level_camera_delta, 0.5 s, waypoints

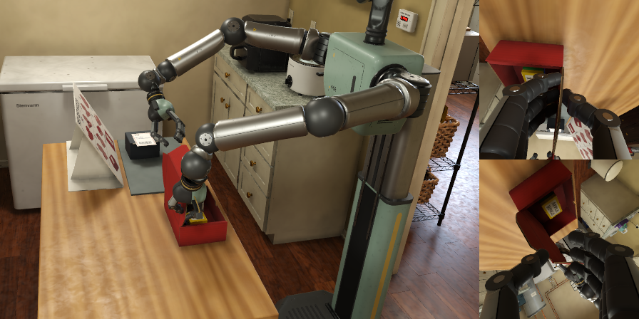R -167 731 1568, 43 63 -65, 87 -47 12, 26, tips 0 -22 145, 23 21 146, 0 22 146, -23 21 146. L -91 805 1256, -14 88 46, -95 2 -32, 0, tips 0 9 144, 23 -5 146, 0 -5 147, -23 -6 146. Base. Camera 1821, 4 45 89, 100 -9 0

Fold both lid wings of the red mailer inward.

R481511499517475554499t500501500i500500500m500501500r500500500 L501499500500500500500t500475485i500514493m500515492r500512494 B500500500
